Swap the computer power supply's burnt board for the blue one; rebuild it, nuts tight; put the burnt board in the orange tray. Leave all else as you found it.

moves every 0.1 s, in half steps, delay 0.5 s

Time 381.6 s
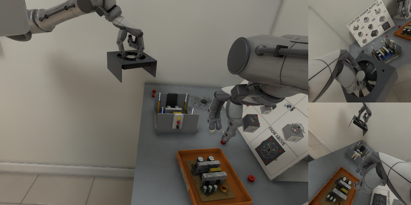C530 R548574340500600500479500598029t515528634i526573635m507573635r489544571e542499232 L488560431500600500400500491022t514476634i516425635m507451567r489453560e381539441

L564498445500520498500t491471491
L564498445498520498500t491471491
L564496445498520498500t491471491
L564496445500518498500t491471491
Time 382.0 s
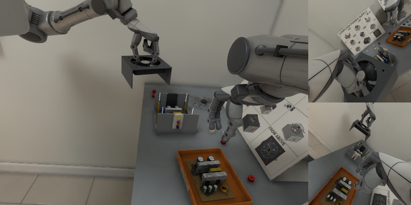C530 R547574340500600500479500598029t515528634i526573635m507573635r489544571e542499232 L501561421501600499400501504022t514476634i516425635m507451567r489453560e392539441

L560502448500518498500t491471491
L550512456498520496500t491471491
L531522471498516496500t491471491
L510526488498510498500t491471491
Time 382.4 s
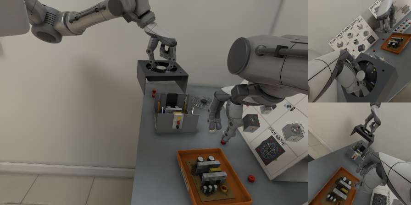C530 R548574339500600500479500598029t515528634i526573635m507573635r489544571e542499232 L515561409501600499402501519022t514476634i516425635m507451567r489453560e408538438

L498528500t491471491
L496526502500502498500t491471491
L496518500t491471491
Lt491471491
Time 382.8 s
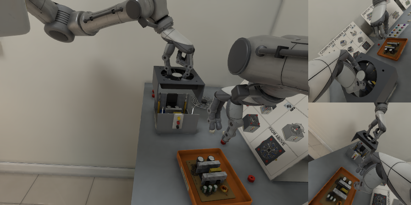C530 R548574339500600500479500598029t515528634i526573635m507573635r489544571e542499232 L528563399501600498405502532022t514476634i516425635m507451567r489453560e421535434

L498500500t491471491
Lt491471491
Lt491471491
Lt491471491
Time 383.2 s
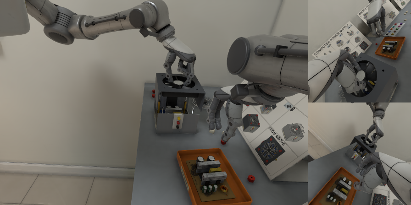C530 R547574340500600500479500598029t515528634i526573635m507573635r489544571e542499232 L528570399502600498407502536022t514476634i516425635m507451567r489453560e422537433

Lt491471491
Lt491471491
Lt491471491
Lt491471491
Lt491471491
Lt491471491
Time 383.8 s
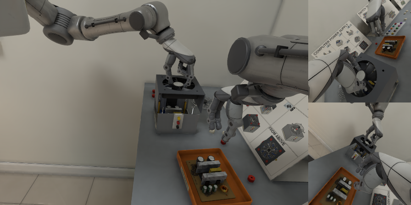C530 R548574340500600500479500598029t515528634i526573635m507573635r489544571e542499232 L529571399502600498407502536022t514476634i516425635m507451567r489453560e421537432

Lt491471491
L496496500t491471491
Lt491471491
Lt491471491
L496496500t491471491
Lt491471491
Lt491471491
Lt491471491
Lt491471491
Lt491471491
Lt491471491
Lt491471491
Lt491471491
Lt491471491
L496500500t491471491
L496504500t491471491
L496506500t491471491
L498504500t491471491
L498502500t491471491
L496502500t491471491
L496502498t491471491
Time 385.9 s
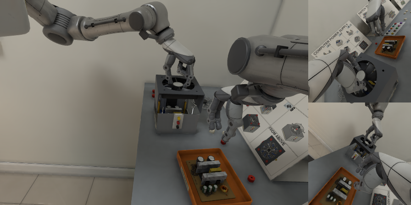C530 R548574339500600500479500598029t515528634i526573635m507573635r489544571e542499232 L528571399502600498407502536022t514476634i516425635m507451567r489453560e421537432

L496502500t491471491
L498502500t491471491
Lt491471491
Lt491471491
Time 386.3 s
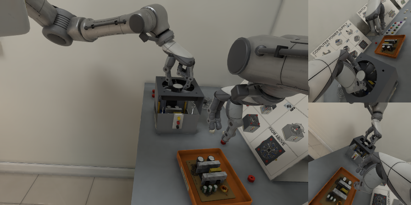C530 R548574340500600500479500598029t515528634i526573635m507573635r489544571e542499232 L528573399502600498407502536022t514476634i516425635m507451567r489453560e421538432

Lt491471491
Lt491471491
Lt491471491
Lt491471491
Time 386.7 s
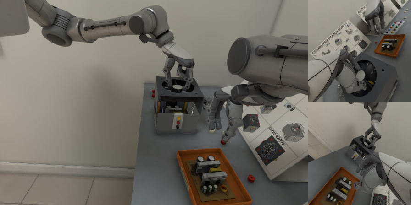C530 R547574339500600500479500598029t515528634i526573635m507573635r489544571e542499232 L528574399502600498407502536022t514476634i516425635m507451567r489453560e421538432

Lt491471491
L496496500t491471491
L496486500t491471491
L496476500t491471491
L498480500t491471491
Lt491471491
Lt491471491
Lt491471491
Lt491471491
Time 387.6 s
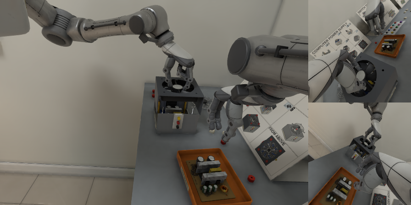C530 R548574339500600500479500598029t515528634i526573635m507573635r489544571e542499232 L528573399502600498407502536022t514476634i516425635m507451567r489453560e421538432

Lt491471491
Lt491471491
Lt491471491
Lt491471491
Lt491471491
Lt491471491
L496500498t491471491
L496504498t491471491
L498504498t491471491
L498502500t491471491
L496502500t491471491
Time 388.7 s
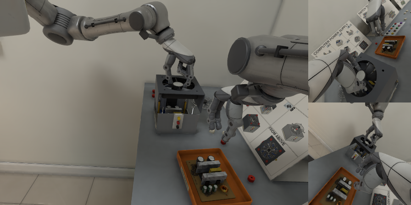C530 R548574339500600500479500598029t515528634i526573635m507573635r489544571e542499232 L528571399502600498407502536022t514476634i516425635m507451567r489453560e421537432

L496504500t491471491
Lt491471491
L498502500t491471491
Lt491471491
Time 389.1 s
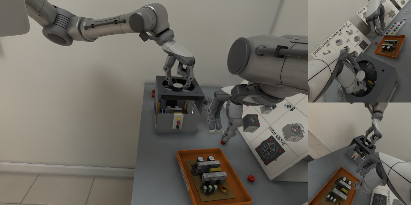C530 R547574339500600500479500598029t515528634i526573635m507573635r489544571e542499232 L528572399502600498407502536022t514476634i516425635m507451567r489453560e421538432

L496500498t491471491
L496498498t491471491
Lt491471491
Lt491471491
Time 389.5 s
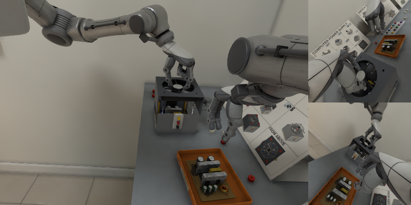C530 R547574339500600500479500598029t515528634i526573635m507573635r489544571e542499232 L528573399502600498407502536022t514476634i516425635m507451567r489453560e421538432

Lt491471491
Lt491471491
Lt491471491
L498496500t491471491
L498486500t491471491
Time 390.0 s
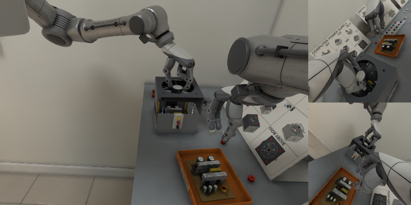C530 R547574339500600500479500598029t515528634i526573635m507573635r489544571e542499232 L528574399502600498407502536022t514476634i516425635m507451567r489453560e421538431

L496476500t491471491
L496480500t491471491
Lt491471491
L498494500t491471491
Lt491471491
Lt491471491
Lt491471491
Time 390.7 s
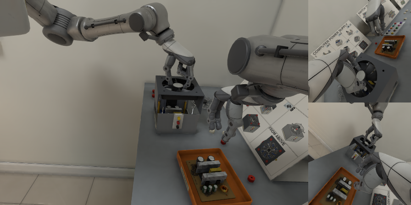C530 R548574340500600500479500598029t515528634i526573635m507573635r489544571e542499232 L528571399502600498407502536022t514476634i516425635m507451567r489453560e421538432

Lt491471491
Lt491471491
Lt491471491
Lt491471491
Lt491471491
L498500500t491471491
L500504500t491471491
L500506500t491471491
L500504500t491471491
L498502498t491471491
L496502498t491471491
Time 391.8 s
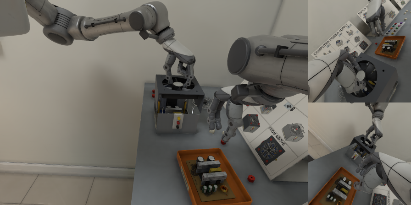C530 R548574339500600500479500598029t515528634i526573635m507573635r489544571e542499232 L528571399502600498407502536022t514476634i516425635m507451567r489453560e421537432

L496502500t491471491
L496502500t491471491
Lt491471491
Lt491471491
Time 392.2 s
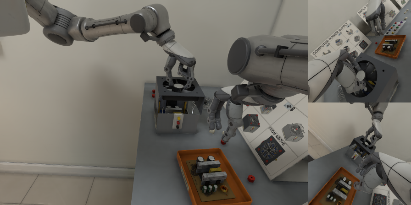C530 R548574340500600500479500598029t515528634i526573635m507573635r489544571e542499232 L529572399502600498407502536022t514476634i516425635m507451567r489453560e421538432

L498498500t491471491
Lt491471491
Lt491471491
Lt491471491
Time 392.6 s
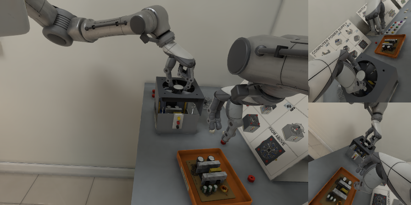C530 R547574339500600500479500598029t515528634i526573635m507573635r489544571e542499232 L529573399502600498407502536022t514476634i516425635m507451567r489453560e421538432

Lt491471491
Lt491471491
L496494500t491471491
L496484500t491471491
L496476500t491471491
L498480498t491471491
L498488500t491471491
L498494500t491471491
Lt491471491
Lt491471491
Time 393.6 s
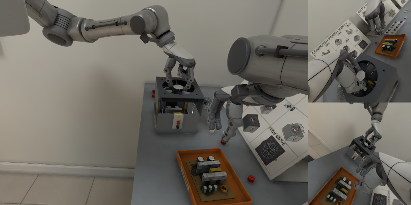C530 R548574340500600500479500598029t515528634i526573635m507573635r489544571e542499232 L529573399502600498407502536022t514476634i516425635m507451567r489453560e421538432

Lt491471491
Lt491471491
Lt491471491
Lt491471491
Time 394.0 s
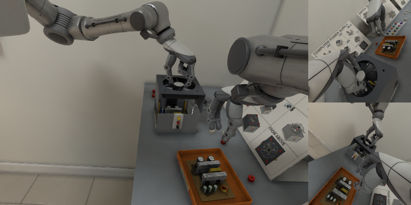C530 R548574339500600500479500598029t515528634i526573635m507573635r489544571e542499232 L529571399502600498407502536022t514476634i516425635m507451567r489453560e422537432

Lt491471491
Lt491471491
L496500500t491471491
L496504500t491471491
L496506500t491471491
L496504500t491471491
L496502500t491471491
L496502500t491471491
L496502498t491471491
L496502498t491471491
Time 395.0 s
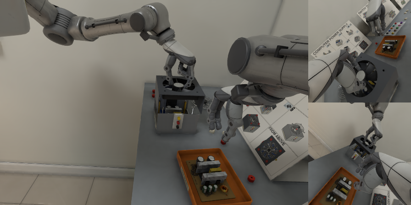C530 R548574339500600500479500598029t515528634i526573635m507573635r489544571e542499232 L529572399502600498407502536022t514476634i516425635m507451567r489453560e421537432

L496500500498502500500t491471491
L498500500t491471491
L498498500500500500500t491471491
Lt491471491
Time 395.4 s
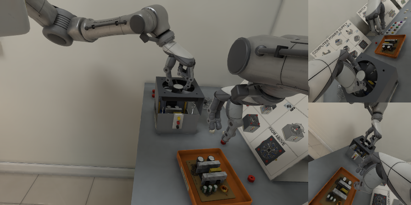C530 R548574339500600500479500598029t515528634i526573635m507573635r489544571e542499232 L529573399502600498407502536022t514476634i516425635m507451567r489453560e421538432

Lt491471491
Lt491471491
Lt491471491
Lt491471491
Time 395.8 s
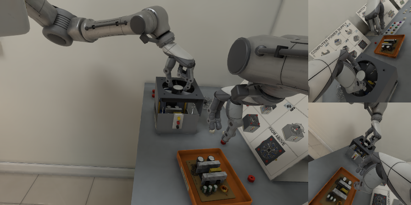C530 R548574339500600500479500598029t515528634i526573635m507573635r489544571e542499232 L529574399501600498407502537022t514476634i516425635m507451567r489453560e421538432

L498494500t491471491
L496484500t491471491
L496474500t491471491
L496478500t491471491
Lt491471491
L498496500t491471491
Lt491471491
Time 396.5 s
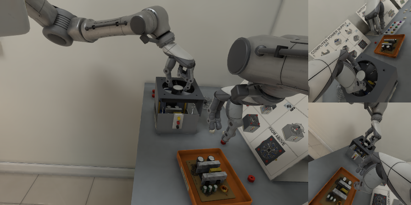C530 R547574340500600500479500598029t515528634i526573635m507573635r489544571e542499232 L529574399501600498407502536022t514476634i516425635m507451567r489453560e421538432

Lt491471491
Lt491471491
Lt491471491
Lt491471491
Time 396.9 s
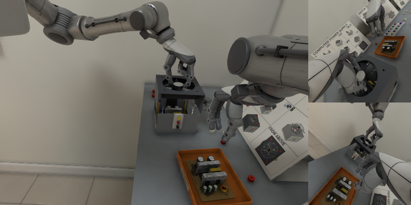C530 R547574340500600500479500598029t515528634i526573635m507573635r489544571e542499232 L529571399501600498407502536022t514476634i516425635m507451567r489453560e422537432

Lt491471491
Lt491471491
Lt491471491
L496500500t491471491
L496504500498500500500t491471491
L496506500t491471491
L496504500t491471491
L496502500t491471491
L496502500t491471491
L496502500t491471491
L496502498t491471491
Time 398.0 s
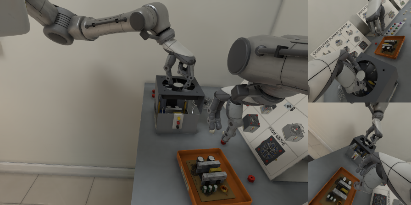C530 R548574339500600500479500598029t515528634i526573635m507573635r489544571e542499232 L529572399501600497407502536022t514476634i516425635m507451567r489453560e421537432

Lt491471491
Lt491471491
L498498500t491471491
Lt491471491
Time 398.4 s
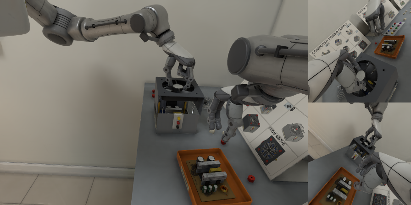C530 R548574340500600500479500598029t515528634i526573635m507573635r489544571e542499232 L529573399501600497407502536022t514476634i516425635m507451567r489453560e421538432

Lt491471491
Lt491471491
Lt491471491
Lt491471491
L496494500t491471491
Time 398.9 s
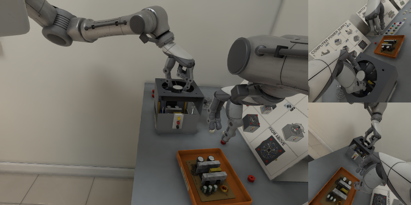C530 R547574339500600500479500598029t515528634i526573635m507573635r489544571e542499232 L528574399501600497407502536022t514476634i516425635m507451567r489453560e421538432

L496484500t491471491
L498474500t491471491
L498478500t491471491
Lt491471491
Lt491471491
Lt491471491
Lt491471491
